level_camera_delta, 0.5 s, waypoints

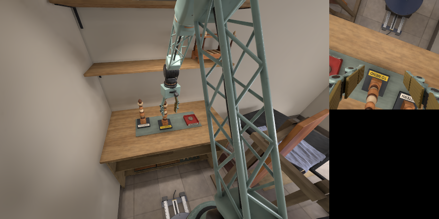R 39 593 705, 0 100 1, -92 0 -40, 100. Base. Camera 934, 0 63 78, 100 0 0

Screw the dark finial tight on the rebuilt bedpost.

R500500496498500499500
